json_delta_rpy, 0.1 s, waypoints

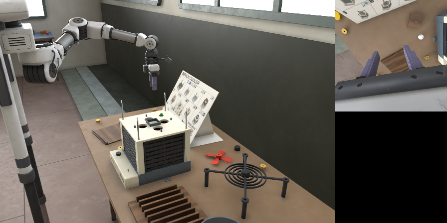R 762 101 244, 0 0 -100, -16 -99 0, 56. Base. Camera 231 -1260 725, 38 84 -40, 91 -42 -2

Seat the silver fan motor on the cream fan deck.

{"arm": {"position": {"x": 35.3, "y": 87.0, "z": 3.0}, "rotation": {"roll": 0.0, "pitch": -0.2, "yaw": 31.4}}, "base": {"forward": -0.2, "left": -0.3, "turn_left": 0.0}}
